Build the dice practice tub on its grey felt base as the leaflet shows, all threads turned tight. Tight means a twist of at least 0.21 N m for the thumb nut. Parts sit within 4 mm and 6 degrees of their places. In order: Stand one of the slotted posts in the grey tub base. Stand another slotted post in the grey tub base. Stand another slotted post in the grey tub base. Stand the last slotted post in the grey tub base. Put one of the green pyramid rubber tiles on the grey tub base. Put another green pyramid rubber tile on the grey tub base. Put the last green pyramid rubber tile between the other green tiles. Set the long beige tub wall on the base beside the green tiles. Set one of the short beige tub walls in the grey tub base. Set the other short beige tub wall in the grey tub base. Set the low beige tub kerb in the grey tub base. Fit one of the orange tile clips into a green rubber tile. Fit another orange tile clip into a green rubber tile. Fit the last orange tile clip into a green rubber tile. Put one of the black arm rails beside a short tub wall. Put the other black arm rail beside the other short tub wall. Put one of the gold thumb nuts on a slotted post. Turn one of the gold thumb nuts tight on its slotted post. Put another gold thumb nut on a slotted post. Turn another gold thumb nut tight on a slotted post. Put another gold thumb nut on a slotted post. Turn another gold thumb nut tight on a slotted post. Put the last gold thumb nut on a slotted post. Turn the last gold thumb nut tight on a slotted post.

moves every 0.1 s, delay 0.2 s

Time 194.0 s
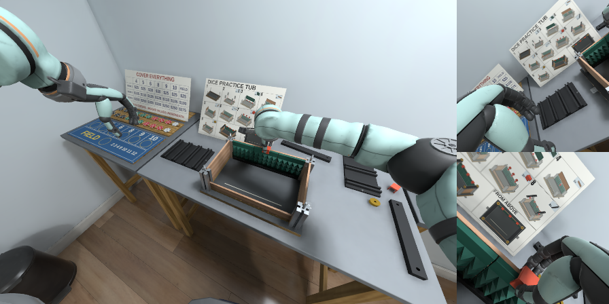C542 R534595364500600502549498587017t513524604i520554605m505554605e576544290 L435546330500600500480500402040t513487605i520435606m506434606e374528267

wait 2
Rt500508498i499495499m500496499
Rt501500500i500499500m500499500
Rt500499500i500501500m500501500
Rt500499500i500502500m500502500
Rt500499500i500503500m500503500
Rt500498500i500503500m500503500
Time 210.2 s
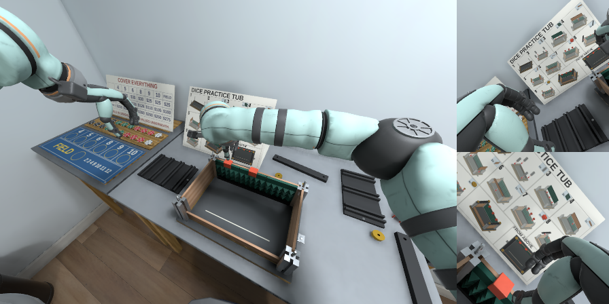C542 R500582346499600501539499592035t513516604i520563605m506563605e558535292 L435546330500600500480500402040t513487605i520435606m506434606e374528267

R541497488499492500500
R542501487499492500500
R545503486500491499500
R549505485500490499500
R551505484499490500500
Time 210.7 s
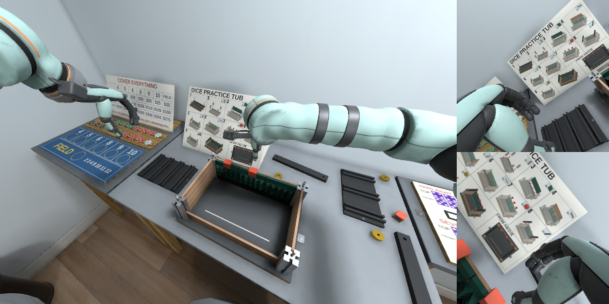C542 R521579340499600501525499597036t513515604i520564605m506564605e582534287 L435546330500600500479500402040t513487605i520435606m506434606e374528267

R551505484499490500500
R551505485499490500500
R551505485499490500500
R550505485500490499500
R550505485500490499500
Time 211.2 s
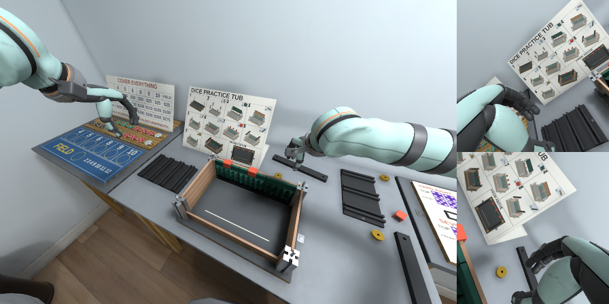C542 R549582332499600501506500600036t513515604i520564605m506564605e610539270 L435546331500600500479500402040t513487605i520435606m506434606e373528267

R551504485500490500500
R550504484500490500500
R550505484500490500500
R550505485500490499500
R550505485500489499500
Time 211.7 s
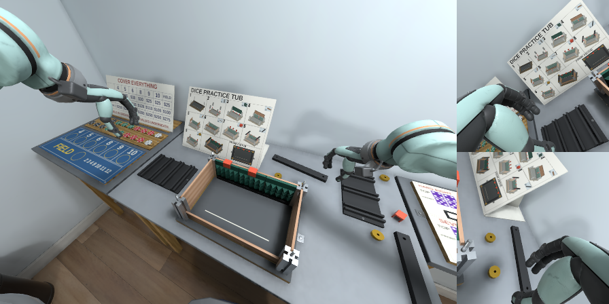C542 R577586323499600501486499599036t513515604i520564605m506564605e626541244 L435546331500600500479500402040t513487605i520435606m506434606e373528267

R550505485500489499500
R550505485500490500500
R550505485500490500500
R547505486500490499500
R543506487500491499500
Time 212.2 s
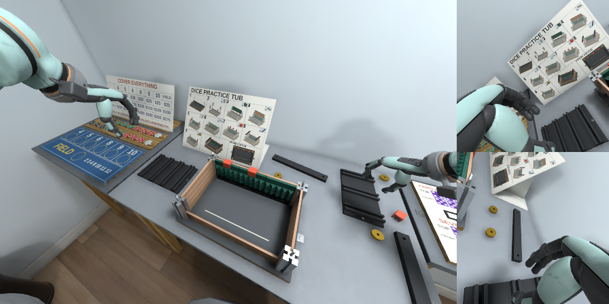C542 R608590314499600501466499594036t513515604i520564605m506564605e631536222 L435546331500600500479500402040t513487605i520435606m506434606e373529268

R540510487500491499500
R538515488500492499500
R532522490500493499500
R525529492500494499500
R515531494
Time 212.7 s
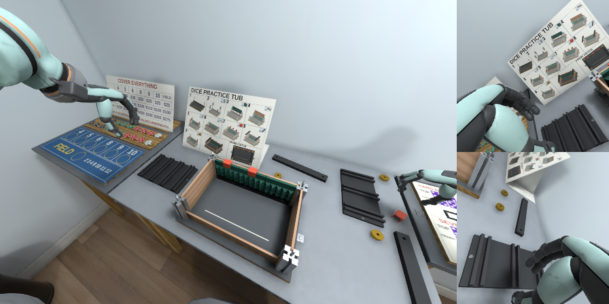C542 R629598308499600501451499587036t513515604i520564605m506564605e631538219 L435546331500600500479500402040t513487605i520435606m506434606e373529268

R506529497
R501522498
R500515499
R499507499
R499500499500499500500
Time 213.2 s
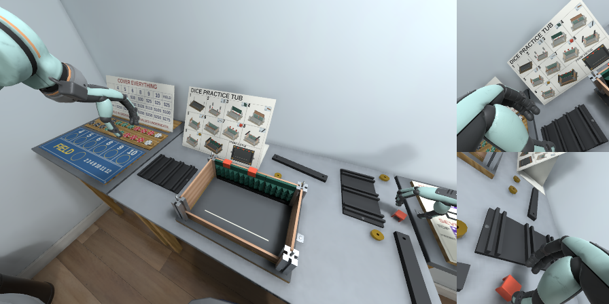C542 R634612307500600501449499586036t513515604i520564605m506564605e632545220 L435546331500600500480500402040t513487605i520435606m506434606e373529268

R499498499
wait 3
R499498499
R498498500
hold
R499498499
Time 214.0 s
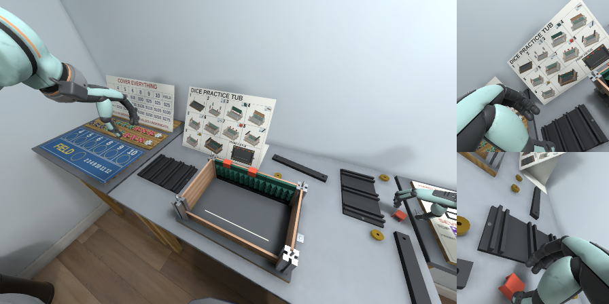C542 R634613307500600501448499585036t513515604i520564605m506564605e632546221 L435546331500600500480500402040t513487605i520435606m506434606e373529268

hold
hold
R500503499
R500507499
R500511500
R500514500499500499500t500502500i500497500m500498500
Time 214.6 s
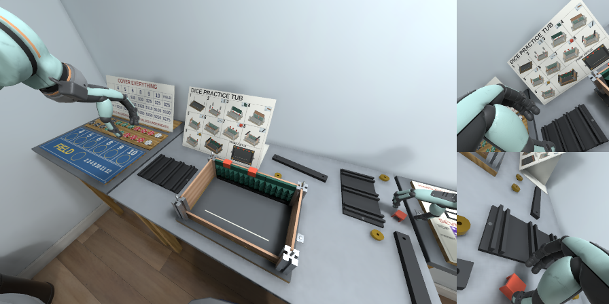C542 R633615307500600501448499585036t513515604i520564605m506564605e632547221 L435546331500600500480500402040t513487605i520435606m506434606e373529268

R500513499t500504500i500498500e500506507
R500509499t500502500
R500504499t500504500i500498500m500498500
Rt500499500i500499500m500499500
Rt500499500
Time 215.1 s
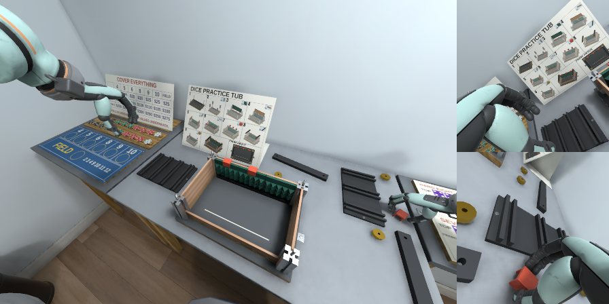C542 R634620307500600500448501585031t513518604i520562605m506562605e632549222 L435545330500600500480500402040t513487605i520435606m506434606e373528267

Rt500501500i500498500m500498500
Rt500504500i500495500m500495500
hold
Rt500504500i500495500m500495500
Rt500504500i500495500m500495500
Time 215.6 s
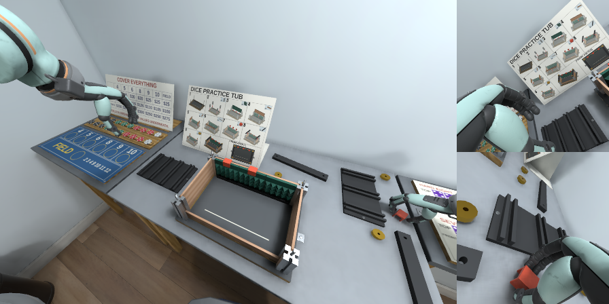C542 R634620307500600500448501585025t513520604i520558605m506558605e632549222 L435545330500600500480500402040t513487605i520435606m506434606e373528267

Ri500495500m500495500
Rt499500500i500499500m499500500
Rt500507498i500498499m500498499
Rt501513496i499496498m500496497
Rt502517495i499493498m500493497
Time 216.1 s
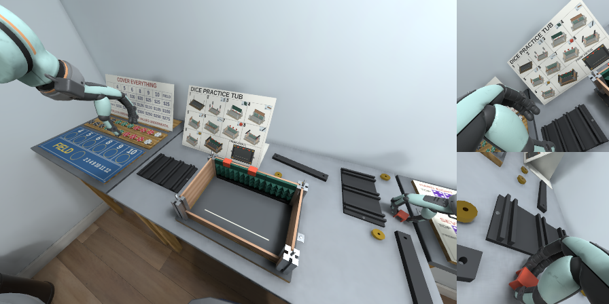C542 R634620307500600500448501585020t513521605i520554606m505554606e632549222 L435545330500600500480500402040t513487605i520435606m506434606e373528267

hold
Ri499492498m499492498
Rm499492497
hold
hold
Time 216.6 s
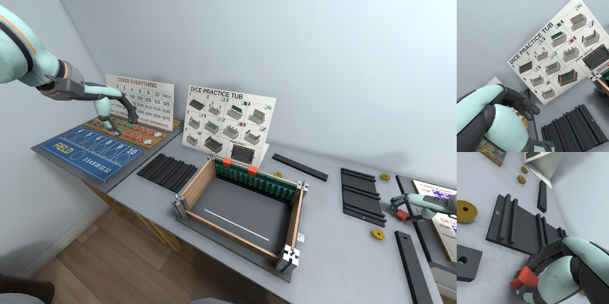C542 R634620307500600500448501585017t513524604i520554605m505554605e632549222 L435545330500600500480500402040t513487605i520435606m506434606e373528267

R499492499
R497485500500501500500
R491478501500503500500
R484474502500505500500
R477474503500506500500
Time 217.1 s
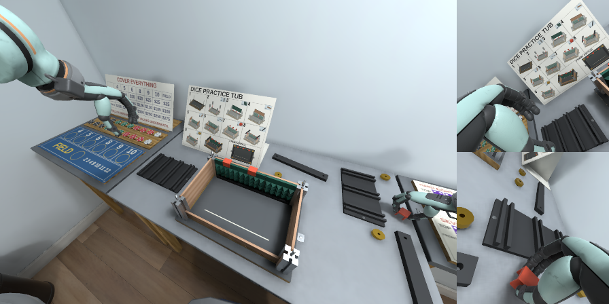C542 R632615307500600500450501587017t513524604i520554605m505554605e632546221 L435545330500600500480500402040t513487605i520435606m506434606e373528267

R472477504500508500500
R469479505501509500500
R468481505501509500500
R466483505500510501500
R463483506500511501500
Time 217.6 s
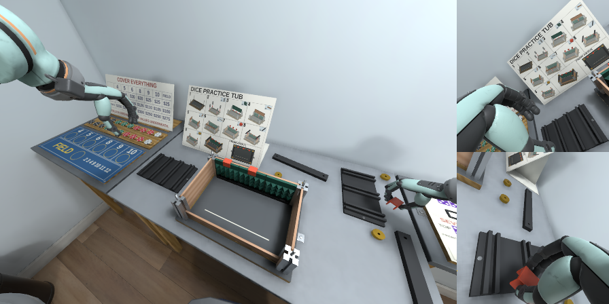C542 R619604309501600500462500593017t513524604i520554605m505554605e631539219 L435545330500600500480500402040t513487605i520435606m506434606e373528267

R457481507500513501500
R452479508500514501500
R451478508500515501500
R451478508500516501500e495503533
R450478509500516501500
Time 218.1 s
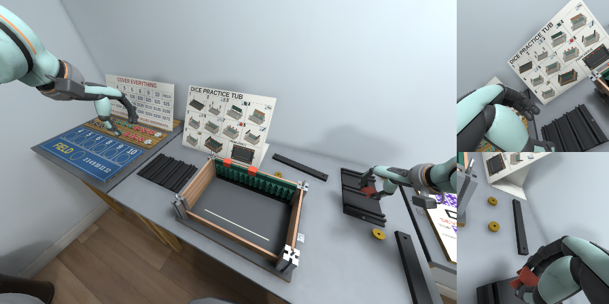C542 R596594314501600500484500599017t513524604i520554605m505554605e631537224 L435545330500600500480500402040t513487605i520435606m506434606e373528267

R450477508500515500500
R450478508500515500500
R451478509500515501500
R455480508500514500500
R458482506500513500500
